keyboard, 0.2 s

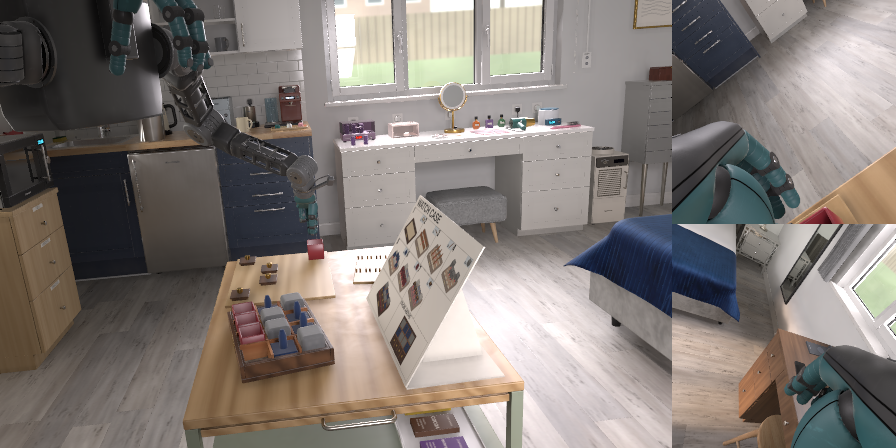R -192 -17 625, 0 100 0, 91 0 -41, 96, tips 15 -12 123, 21 106 124, 4 106 125, -13 107 122. L -109 501 1691, 1 99 -14, 6 -14 -99, 13, tips 15 -33 124, 24 -61 125, 6 -61 126, -10 -40 66. Base. Camera 590, -2 28 96, 100 7 0

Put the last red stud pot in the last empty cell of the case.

L> d3 f13 q1
